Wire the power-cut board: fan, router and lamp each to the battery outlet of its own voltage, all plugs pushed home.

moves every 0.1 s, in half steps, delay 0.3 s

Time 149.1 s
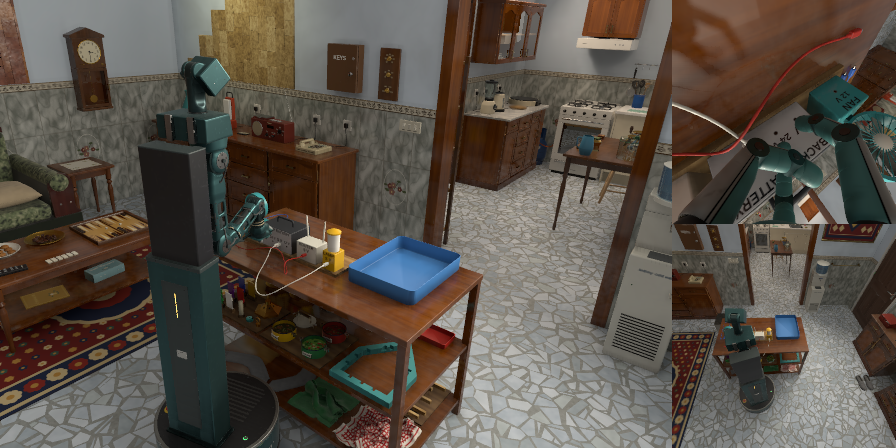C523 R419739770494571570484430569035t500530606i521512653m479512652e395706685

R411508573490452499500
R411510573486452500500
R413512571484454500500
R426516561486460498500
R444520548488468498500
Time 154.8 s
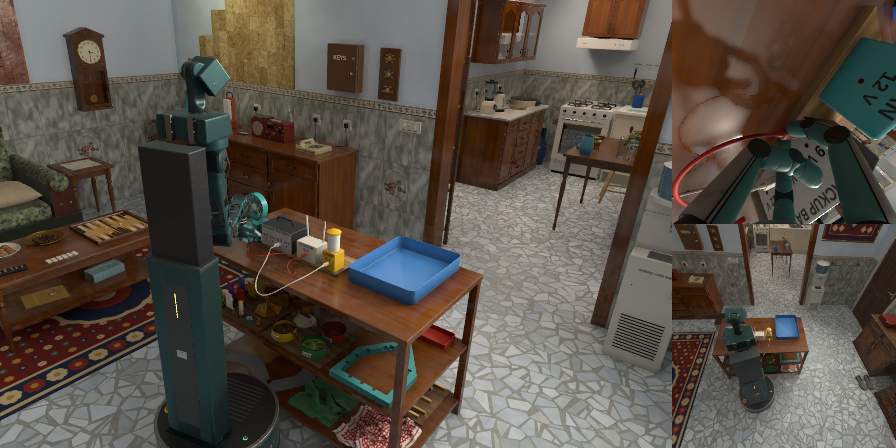C523 R414750779538580546550440563021t500530606i511506650m488507650e396705699

R510496499502500498500
R510494499
R510494499502500498500
R510494499
R508494501502498498500
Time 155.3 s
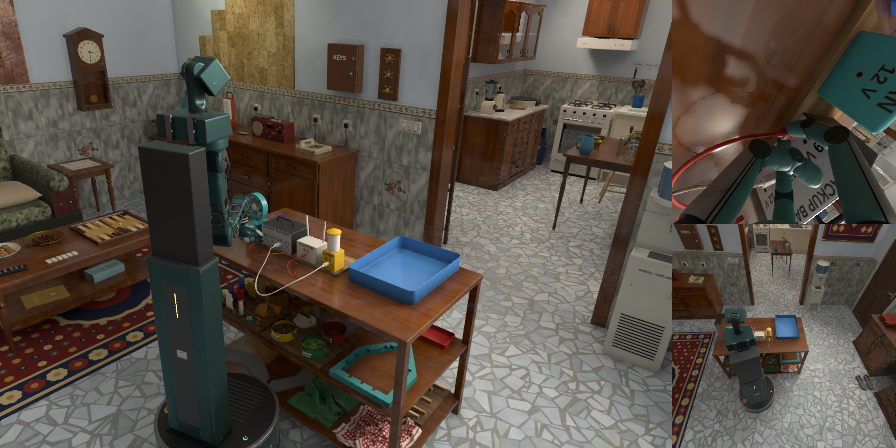C523 R416749779538579547550439562021t500530606i511506650m488507650e396705699

R508494501
R508496501502500500500
R509498505
R507498507
R507500509
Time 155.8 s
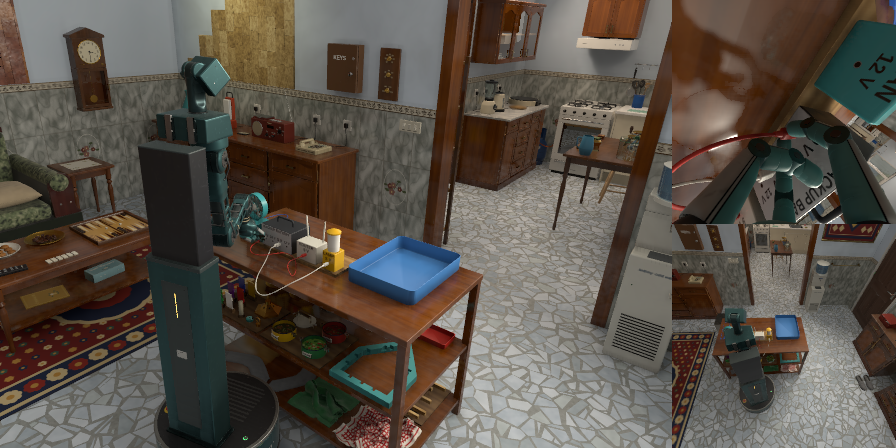C523 R419747779539578549548438561021t500530606i511506650m488507650e396705698

R507500507
R507500507
R507498509
R508498513
R508500513
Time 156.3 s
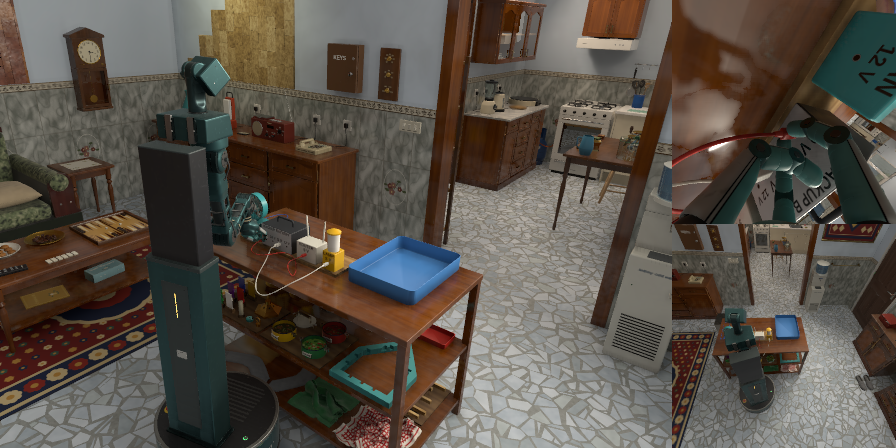C523 R421747781539578549549438561021t500530606i511506650m488507650e397704700

R510500515
R510500517
R513500518
R513500518
R513498520
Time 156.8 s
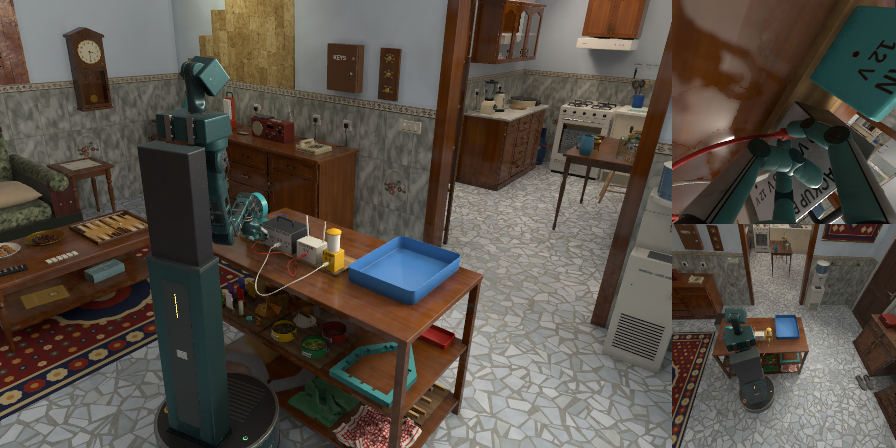C523 R422747782539578549549438561021t500530606i511506649m488507650e397704702

R515498522
hold
hold
R503498506
R495498495
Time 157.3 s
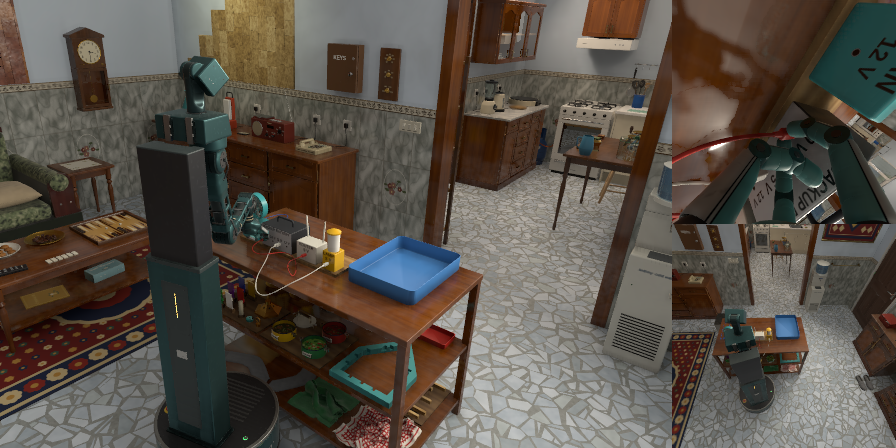C523 R422747783538579548549439562021t500530606i511506649m488507649e398704703

R493500493
hold
R495498495
hold
hold
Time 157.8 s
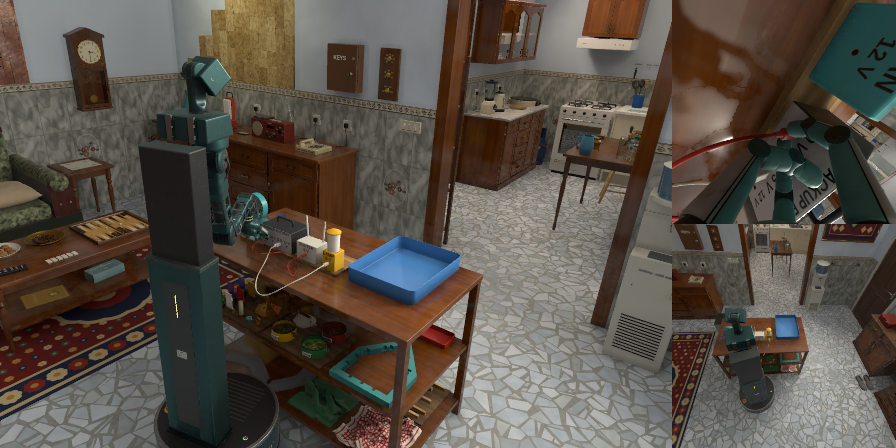C523 R422747782539578549549437561021t500530606i511507649m488507650e397704701

Ri499500497m501500497
Ri512507497m488507497
Ri512507497m488507497
Ri512507496m488507496
Ri507504502m493504502
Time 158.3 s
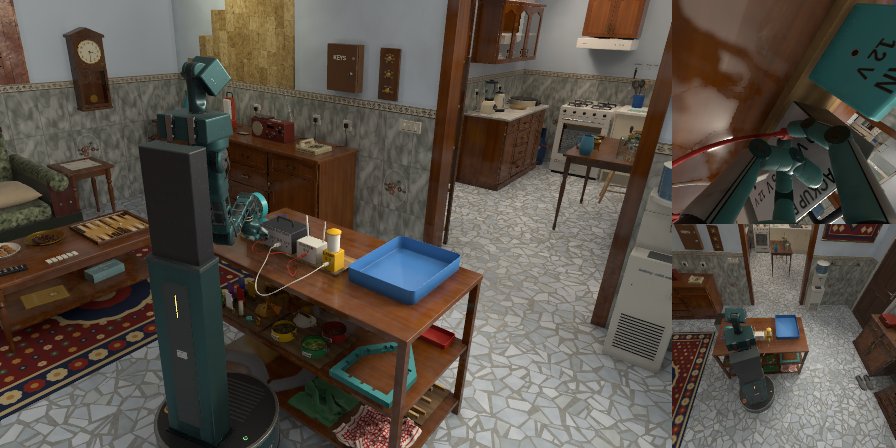C523 R421747782539578549549437561024t500530606i513508648m486508649e397704701

Ri500500505m500500505
Ri496498505m504498505
Ri496498504m505497504
Ri497498502
hold
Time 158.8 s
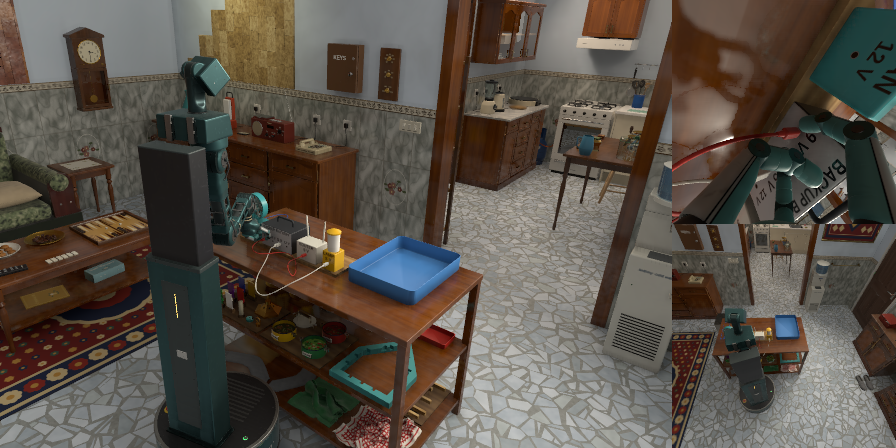C523 R421747782539578549549437561040t500530606i524514650m476514651e397704700

hold
R494484487508500499500
R490466469516502496500
R498448444521518489500
R514438423522534481500
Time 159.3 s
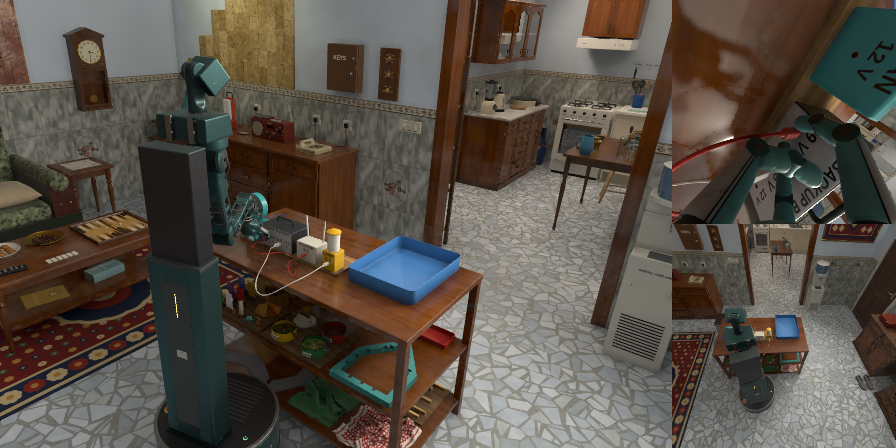C523 R421746781539578549549437561035t500530606i521512652m479512653e397705699

R530440411521546475500
R540448408518550471500
R539460420512546472500
R532472437509538477500
R519486465504522485500
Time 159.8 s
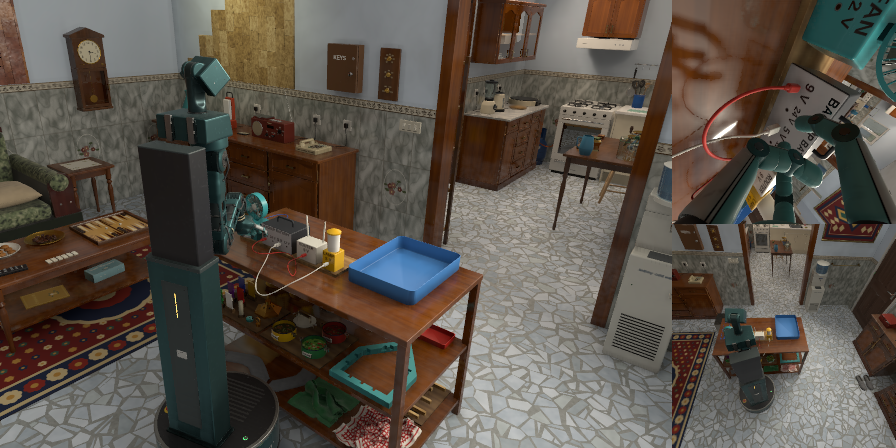C523 R426731761566559547549419532035t500530606i520512652m480512653e394706678

R506496487501508494500
hold
hold
hold
hold
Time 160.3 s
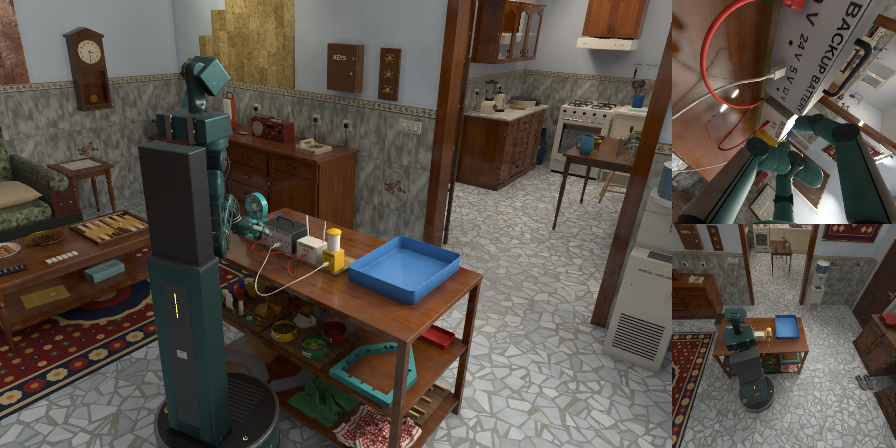C523 R431727752579549536544413520035t500530606i520512652m480512653e394706673

B498500503
B492500513
B483500527
B474499539
R495496495 B466499547
B461499555
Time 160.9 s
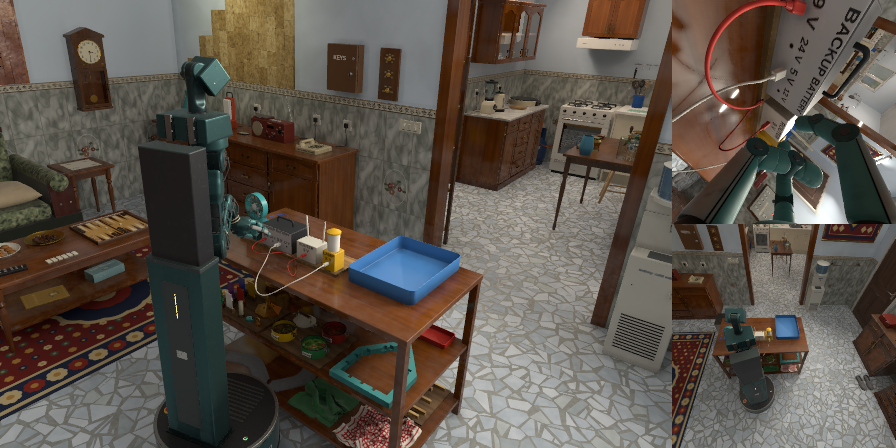C523 R425727752577549540543413523035t500530606i520512652m480512653e392706670

B457498564
B454498571
B453498572
B455498570
B459498568
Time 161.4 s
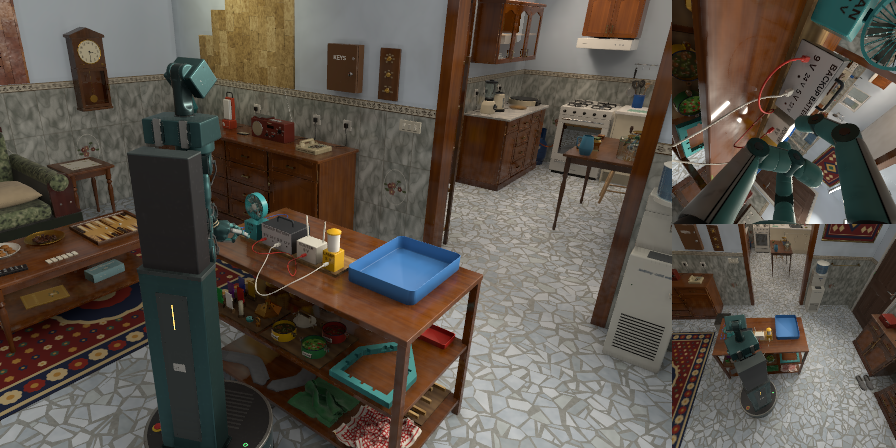C523 R398727738566549557537413532035t500530606i520512652m480512653e385706652

B464498560
B470499549
B477500535
B486500522
B495500512
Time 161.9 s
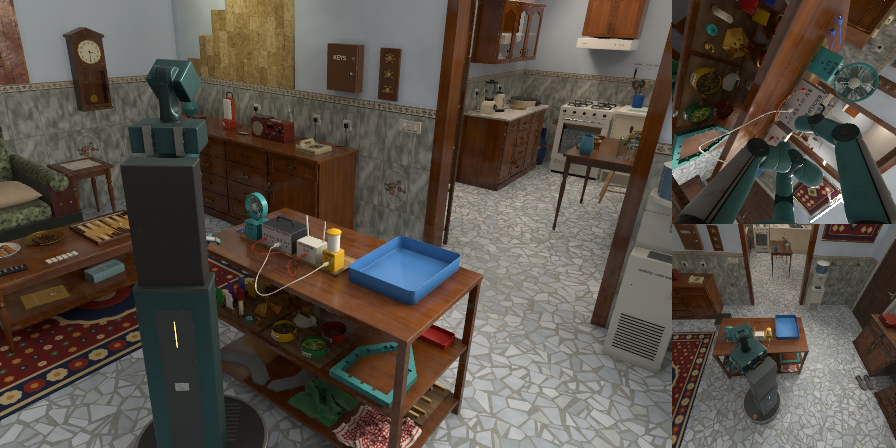C523 R374726718551549571528413539035t500530606i520512652m480512653e382706631

R503502504 B502500509
B507500515
B510500525
R498500502 B514501535
B517501543
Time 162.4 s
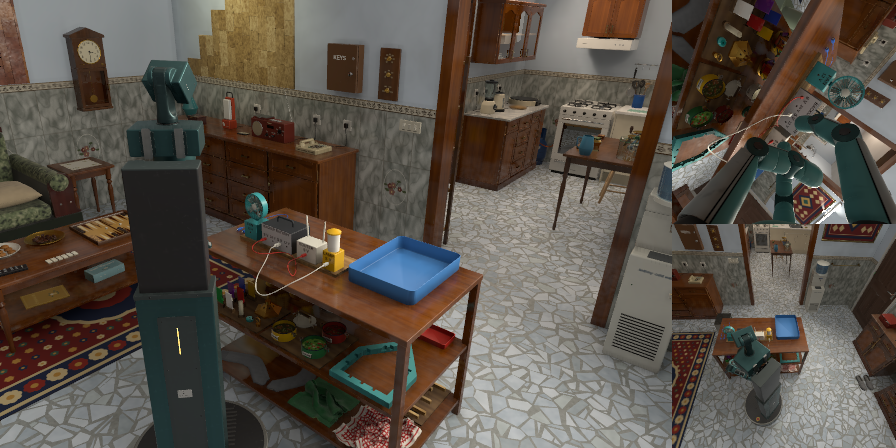C523 R371727715548549573527413541035t500530606i520512652m480512653e381706629

R496500501 B521501550
B524502556
B527502564
B530502569
B532503574
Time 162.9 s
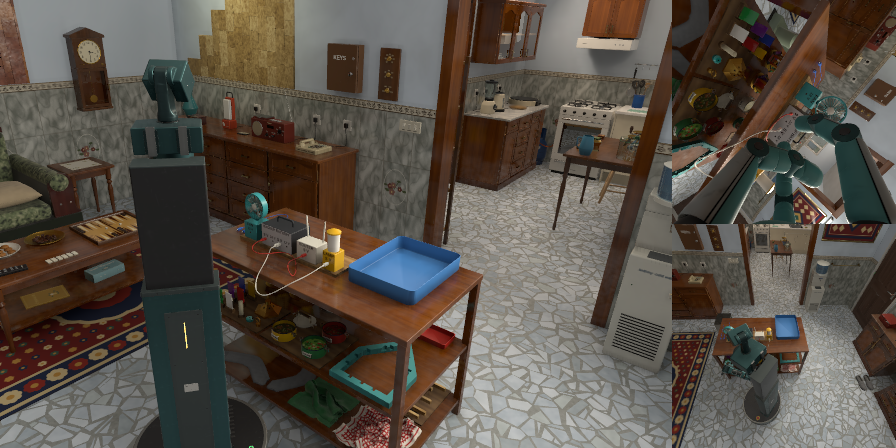C523 R353727722536549580520413544035t500530606i520512652m480512653e377706638

B534503579
B535503582
B537503583
B537504586
B538504586
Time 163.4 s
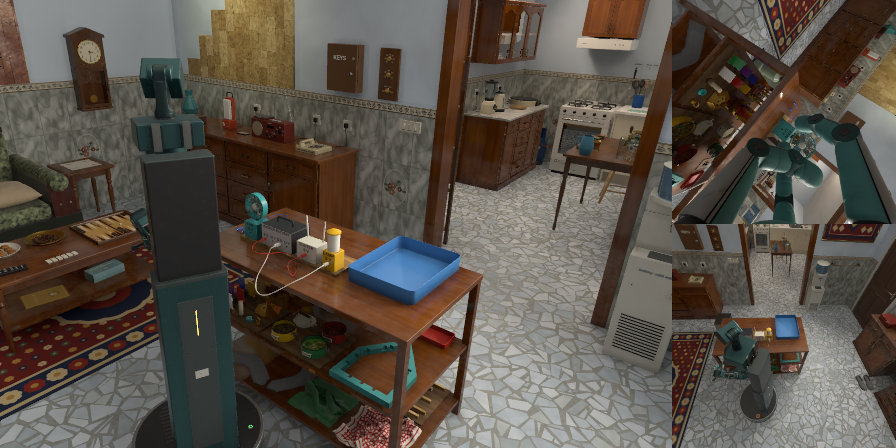C523 R324727727516549586509413548035t500530606i520512652m480512653e366706653

B537504584
B537504581
R500500498 B536504580
B535503576
B533503572
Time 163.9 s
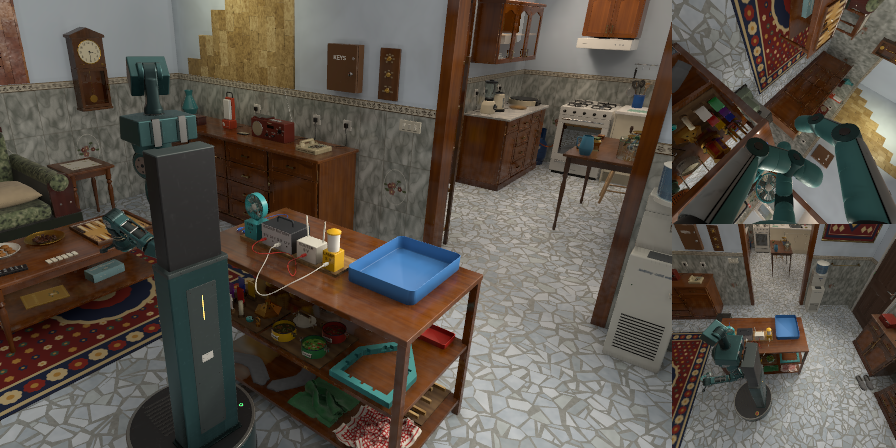C523 R286727723489549587493413548035t500530606i520512652m480512653e349706665

B530503568
B528503563
B525502555
B522502547
B518502541
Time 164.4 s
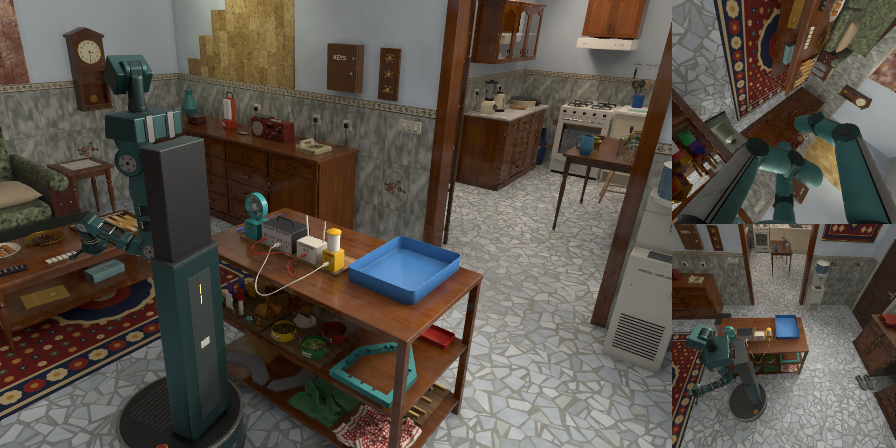C523 R256727710466549580480413545035t500530606i520512652m480512653e332706672

B515502535
R502498502 B511502526
B508501518
R502500502 B504501509
B502501502
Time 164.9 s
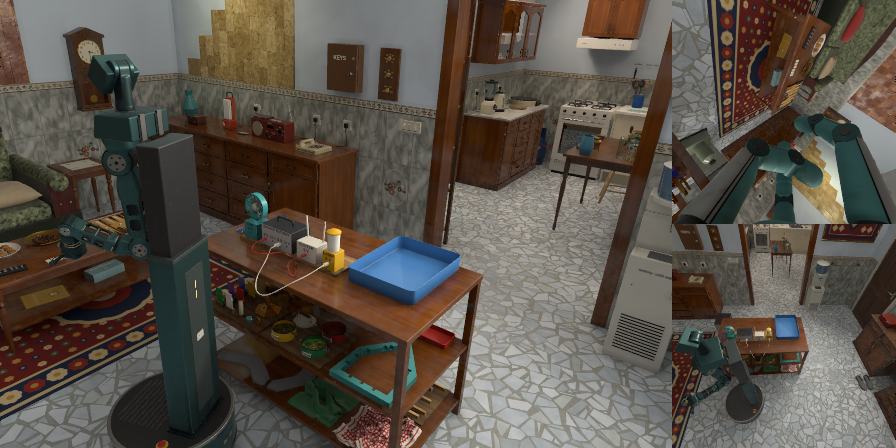C523 R240727699453549574474413541035t500530606i520512652m480512653e323706673

B502501495
B504501488
B507501480
B509501472
R498500502 B512501464
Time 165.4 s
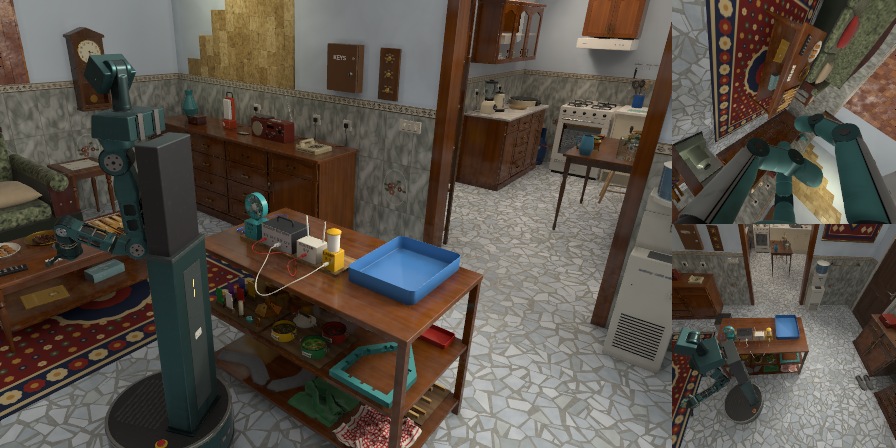C523 R238727698453549573473413541035t500530606i520512652m480512653e321706674

B514501457
B516500450
B518500442
B520500436
B522499429
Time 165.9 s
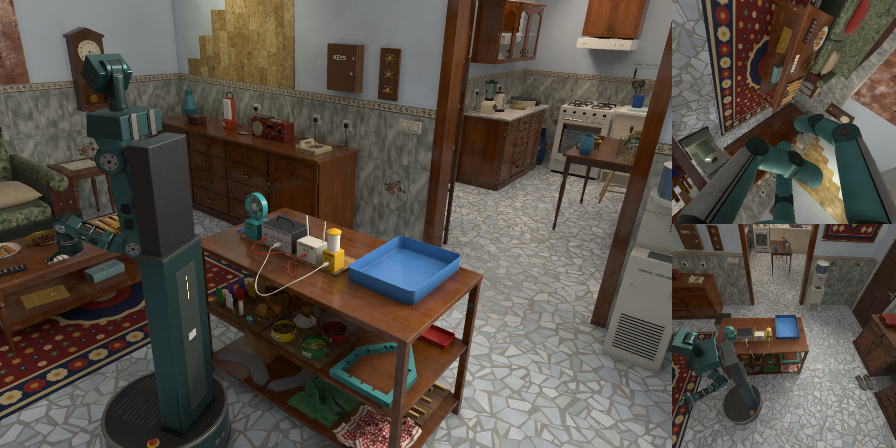C523 R236727710460549578478413543035t500530606i520512652m480512653e316706677

B523499423
R500500502 B525499419
B527498415
B528498409
B529497406
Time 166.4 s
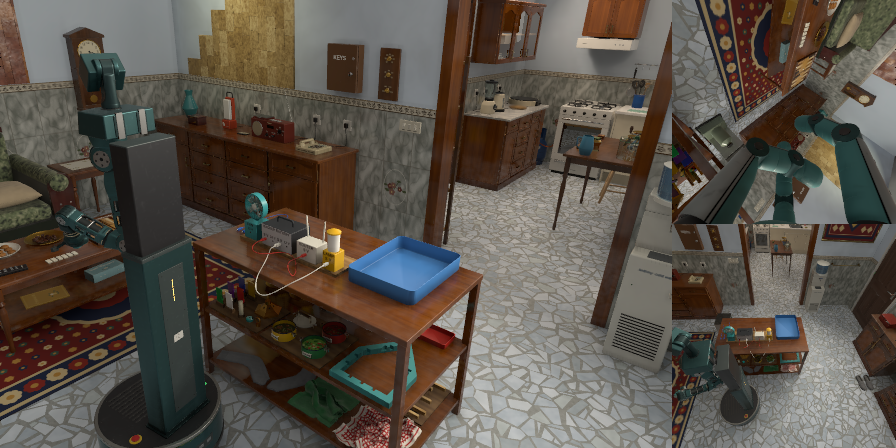C523 R237727733478549584487413547035t500530606i520512652m480512653e308706684

B530497405
B530497404
B531496404
R502500502 B531496403
B532496404
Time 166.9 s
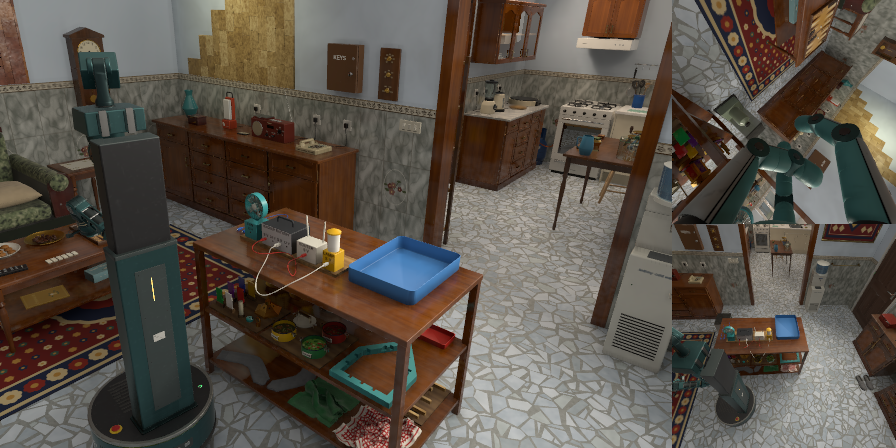C523 R249727767506549587503413549035t500530606i520512652m480512653e300706696

B531496406
R500500500 B531496407
B531496410
B531496413
B529496417
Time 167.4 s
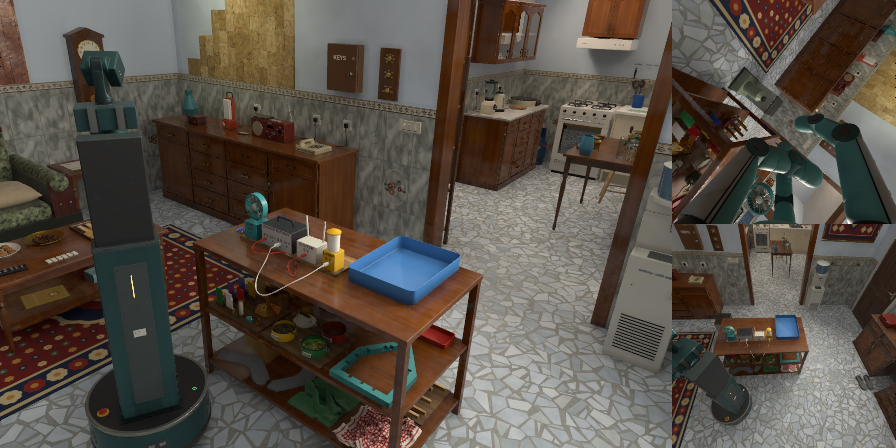C523 R269727793532549581518413546035t500530606i520512652m480512653e297706711

R500500500 B528496420
B527496425
B526497430
B524497434
B522497437
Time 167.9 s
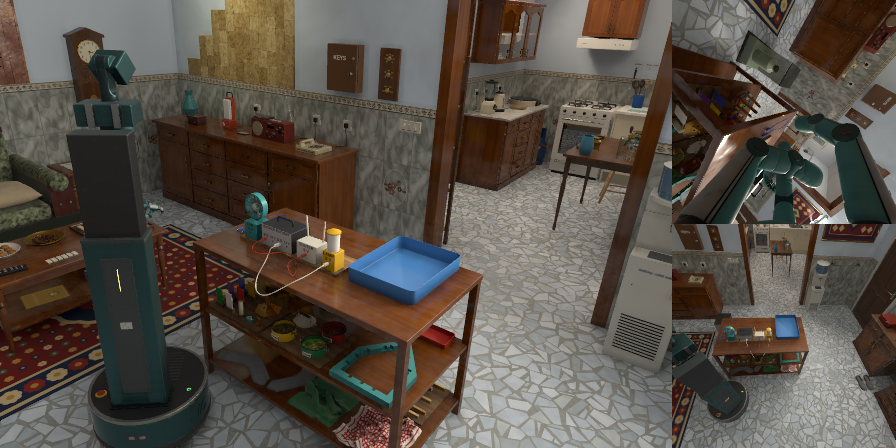C523 R296727812556549567531413538035t500530606i520512652m480512653e298706726

B521497442
B519497448
B517498453
R498500500 B515498459
B513498463
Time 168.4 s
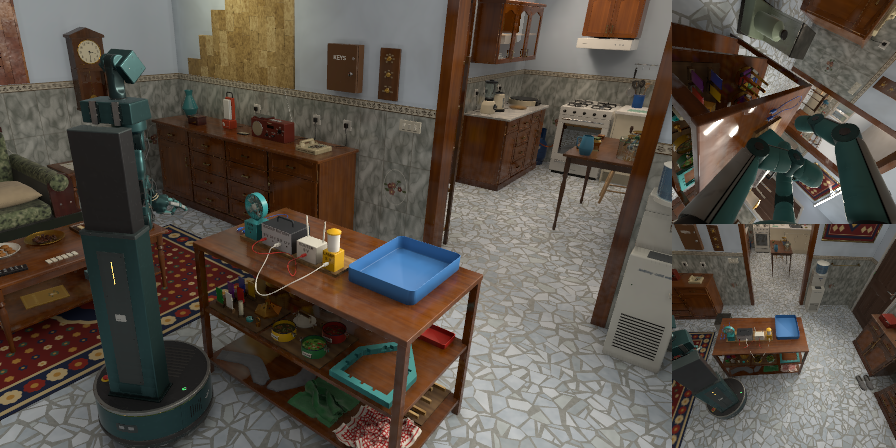C523 R321727821570549552539413529035t500530606i520512652m480512653e302706737

B511498469
B508498475
B506498482
B503498488
B501498493
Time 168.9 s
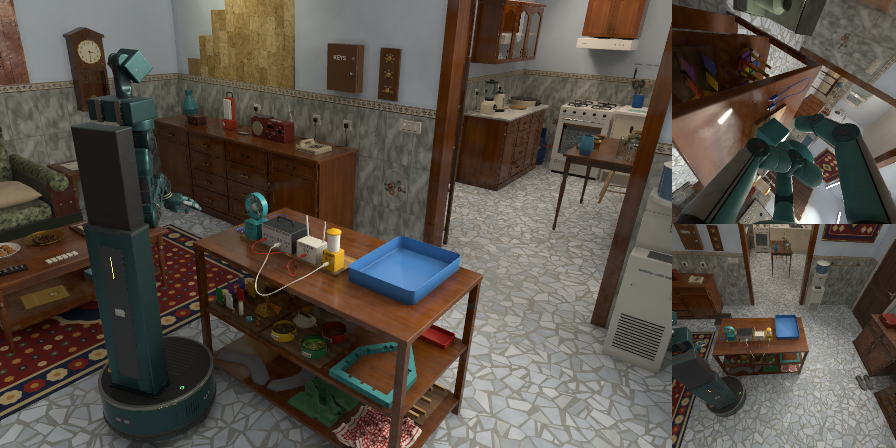C523 R336727824576549542543413524035t500530606i520512652m480512653e305706742

hold
hold
R498500500
hold
hold
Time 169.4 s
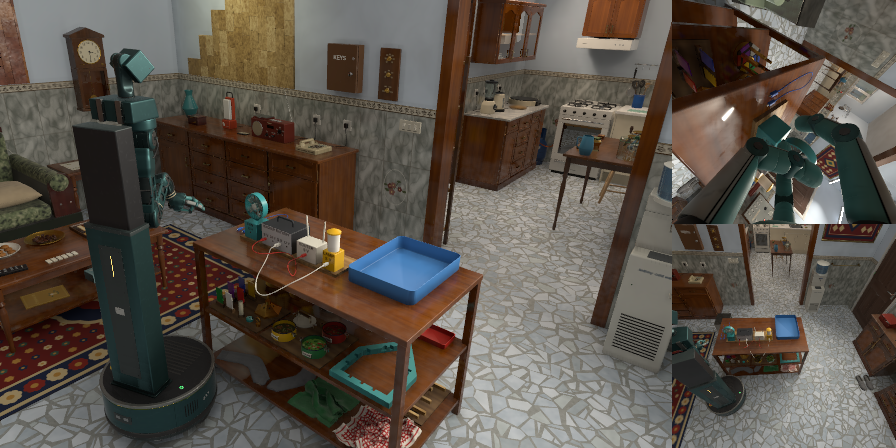C523 R338727824578549540543413523035t500530606i520512652m480512653e305706743

hold
hold
R511500505503514504500 B500500500
R521500509505530509500
R534502515510546513500
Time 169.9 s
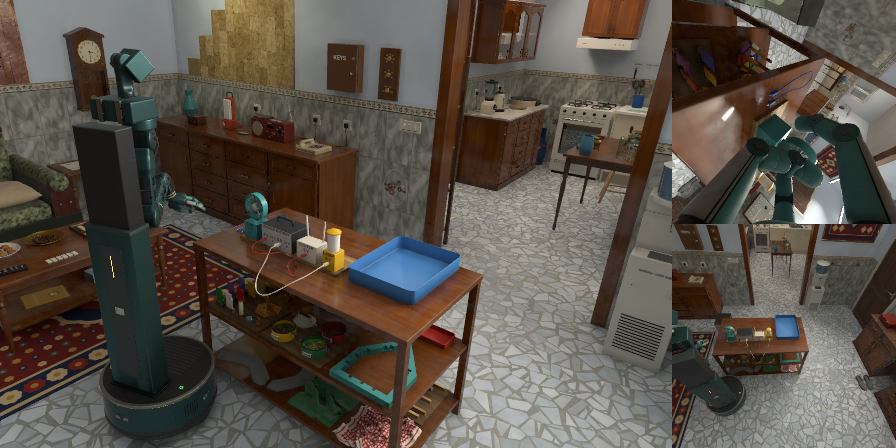C523 R339727824578549540543413522035t500530606i520512652m480512653e306706743

R545502520514556516500
R551502521518564516500
R553500521518566516500
R553498519519566518500
R553494519517564522500
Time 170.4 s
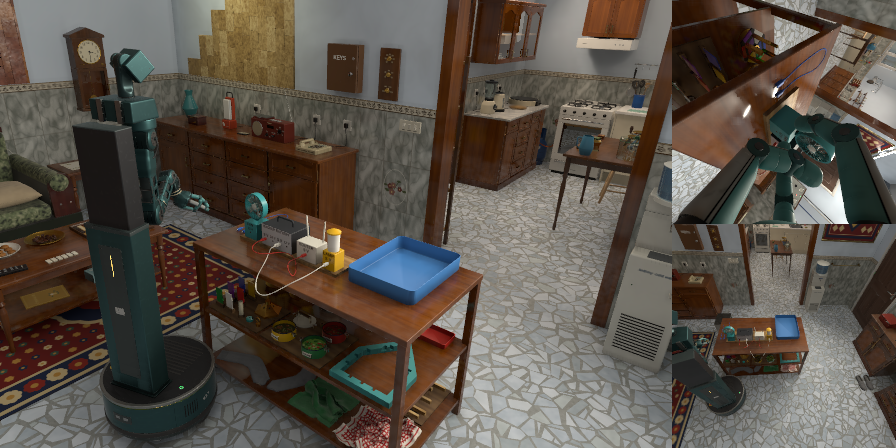C523 R347727827582555515556417497035t500530606i520512652m480512653e306706758

R555494519517564524500
R555496519515566522500
R557498518509566521500
R557500518505566520500
R559504518499566520500
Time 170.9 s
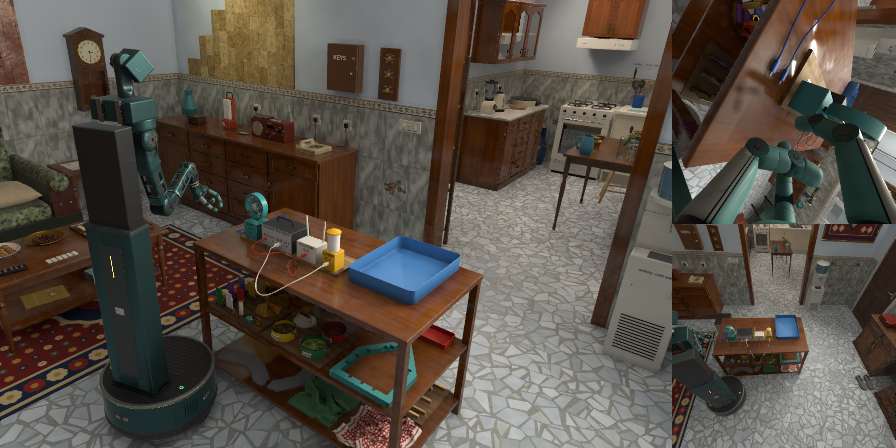C523 R361727830569569478554431451035t500530606i520512652m480512653e314701779

R559506516495566523500
R560506514497566525500
R560506512501566522500
R560506510508566515500
R560504508513566506500
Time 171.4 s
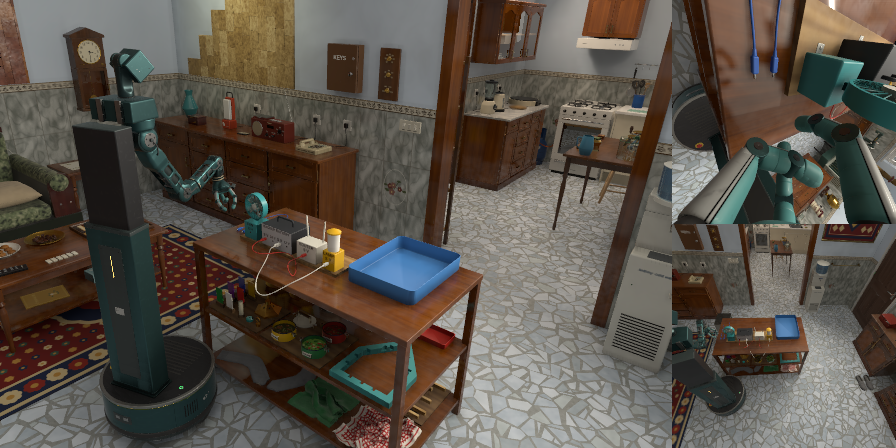C523 R376728834525580445523440424035t500530606i520512652m480512653e333687798

R557504506516566500500
R555502506516564498500
R547502506514554496500
R535500503509540495500
R516502502505520495500
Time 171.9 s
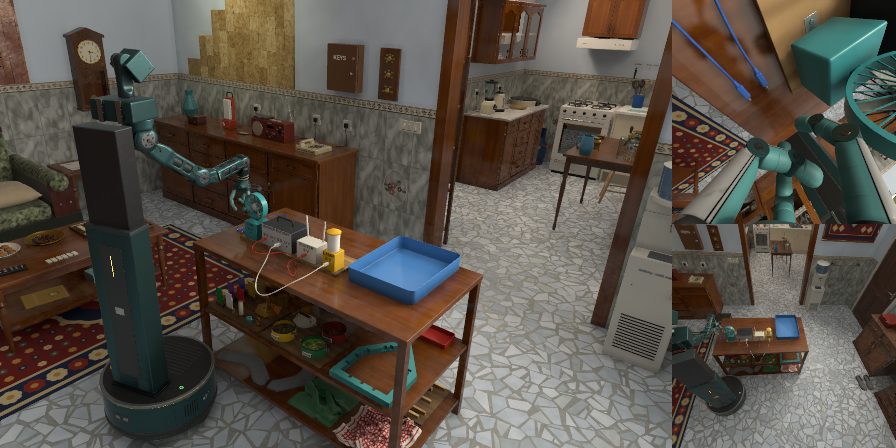C523 R391730837486586450478449417035t500530606i520512652m480512653e350673802

R504500501
hold
hold
R500502500
R500510500e500508500
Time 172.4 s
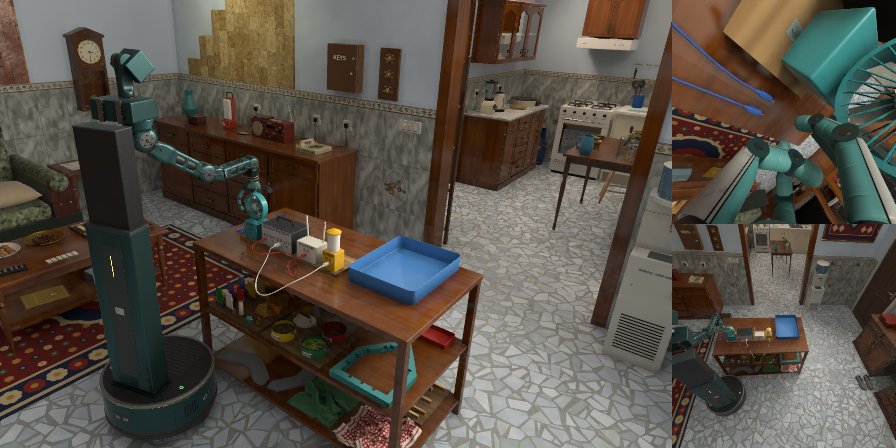C523 R395730838480588458462453420035t500530606i520512652m480512653e354671801

R500526500e500524500
R498542500e500538500
R500552500e502542500
R500548500e502542500
R500544500e502540500
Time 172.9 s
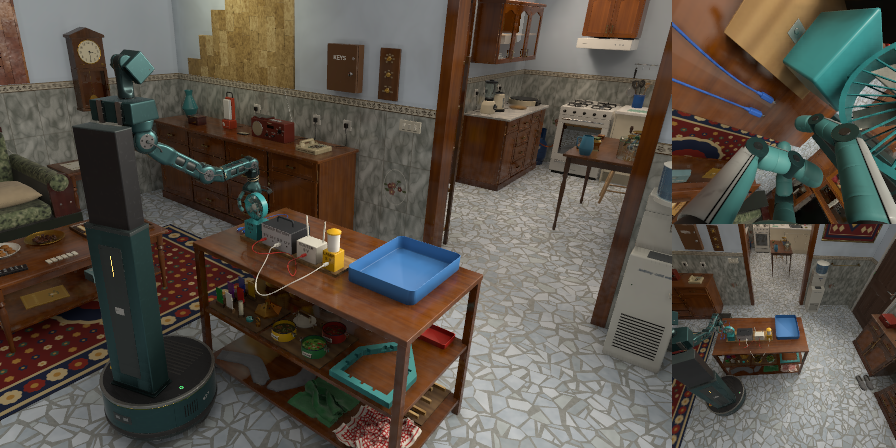C523 R395734838480588458462453420035t500530606i520512652m480512653e354675801

R500538500e500540500
R500536500e500540500
R500526500e502540500
Re502526500
hold
